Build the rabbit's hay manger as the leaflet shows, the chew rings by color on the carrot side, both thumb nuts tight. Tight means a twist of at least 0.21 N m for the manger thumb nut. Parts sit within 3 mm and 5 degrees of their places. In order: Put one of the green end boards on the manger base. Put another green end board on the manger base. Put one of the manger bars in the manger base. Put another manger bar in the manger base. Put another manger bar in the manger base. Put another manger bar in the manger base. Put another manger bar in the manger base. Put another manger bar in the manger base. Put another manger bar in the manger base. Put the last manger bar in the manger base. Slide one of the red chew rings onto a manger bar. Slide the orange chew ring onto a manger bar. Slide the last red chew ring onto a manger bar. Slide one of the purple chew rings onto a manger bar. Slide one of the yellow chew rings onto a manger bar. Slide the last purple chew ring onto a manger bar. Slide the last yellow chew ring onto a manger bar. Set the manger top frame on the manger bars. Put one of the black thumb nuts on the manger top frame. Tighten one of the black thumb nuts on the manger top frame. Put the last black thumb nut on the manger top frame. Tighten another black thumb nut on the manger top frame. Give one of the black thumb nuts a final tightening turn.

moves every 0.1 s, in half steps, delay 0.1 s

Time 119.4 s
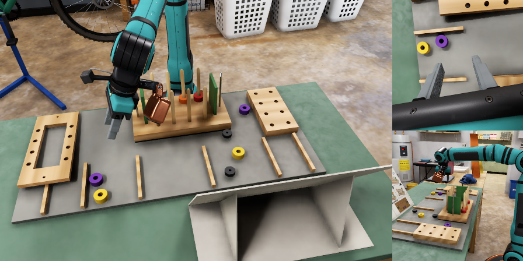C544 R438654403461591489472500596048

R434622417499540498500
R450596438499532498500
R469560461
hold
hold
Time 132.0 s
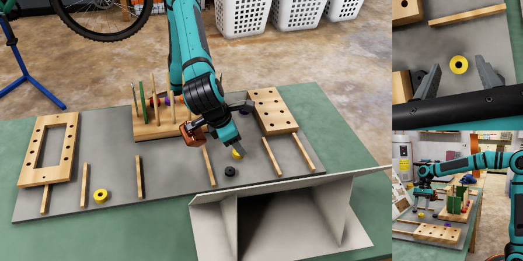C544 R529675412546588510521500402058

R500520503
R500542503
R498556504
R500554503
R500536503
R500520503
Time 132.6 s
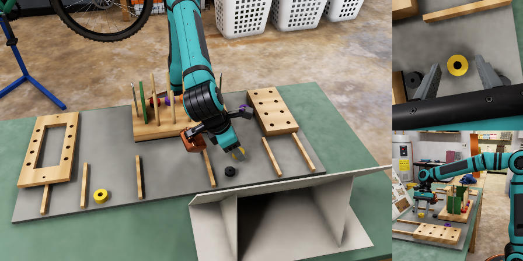C544 R529681413546588510521500402058

hold
hold
hold
R498498501500500500460
R498498501500500500460
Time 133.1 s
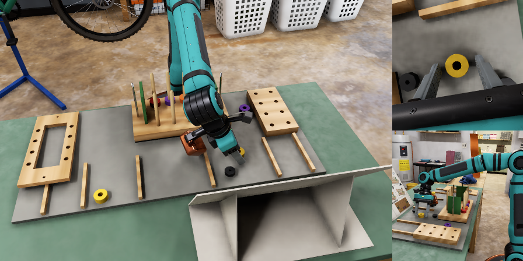C544 R529685413546588510521500402058

R498498501500500500460
R500498503500500500466
R500494503
R498470504
R495440506500504500500
R483394515500512500500
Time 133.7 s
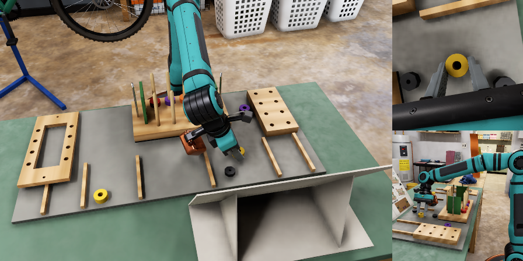C544 R529683413546588510521500402034

R470360524500522500500
R455334537500532500500
R443328547500542500500
R426336561500554500500
R408352574500566500500
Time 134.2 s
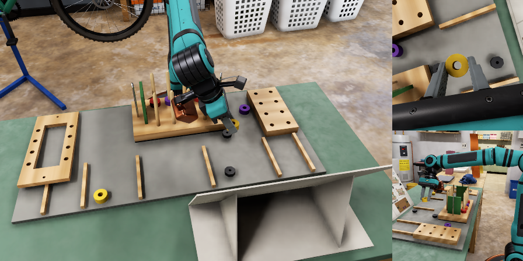C544 R522657418546589502504500400034

R386382591500580500500
R369414603500592500500
R356448612500600500500
R350474617500606500500
R345496620500608500500
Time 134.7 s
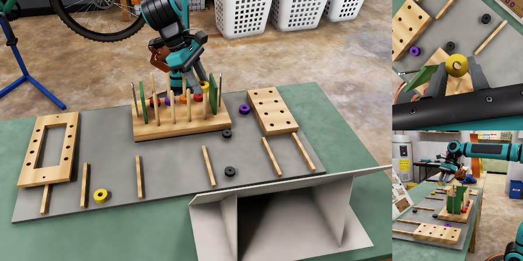C544 R499638435541588478451501413034

R344508621500608503500
R348518618500604503500
R358524611500596503500
R384526592501578502500
R412522569501560502500
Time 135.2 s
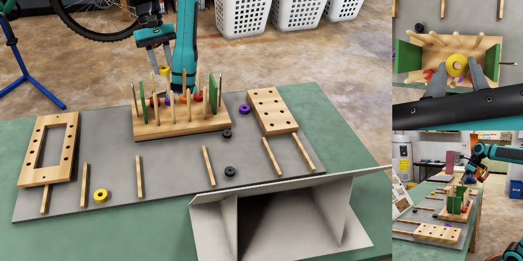C544 R471639456519588456408501462034

R446516542
R471510521501520502500
hold
hold
hold
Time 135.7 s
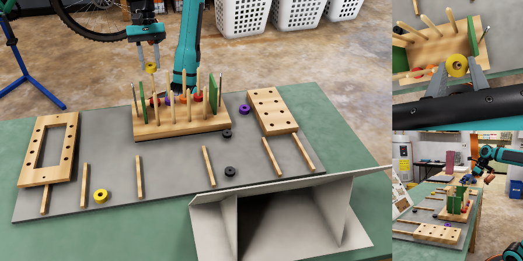C544 R462642463509588454402500482034

hold
R501514502
R500530503
R500546503
R498558501
R500574500
